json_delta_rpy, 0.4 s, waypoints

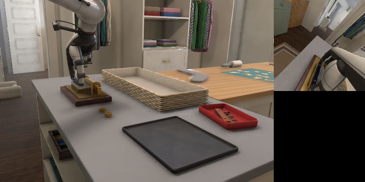R 696 4 82, 0 0 -100, 69 72 -1, 68, tips 22 5 177, 21 125 178, 9 64 89, -15 61 80, -31 59 72. Camera -135 -503 287, 92 28 -26, 29 -96 2

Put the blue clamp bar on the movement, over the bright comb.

{"arm": {"position": {"x": -0.6, "y": 0.3, "z": -5.6}, "grip": 0.39, "thumb": {"thumb_x": 1.3, "thumb_y": 12.1, "thumb_z": 0.8}, "index": {"index_x": 1.0, "index_y": -12.3, "index_z": 0.2}, "middle": {"middle_x": 0.0, "middle_y": 0.0, "middle_z": -0.1}, "ring": {"ring_x": -0.3, "ring_y": 0.5, "ring_z": -0.4}, "little": {"little_x": 0.6, "little_y": -0.1, "little_z": 0.0}}}
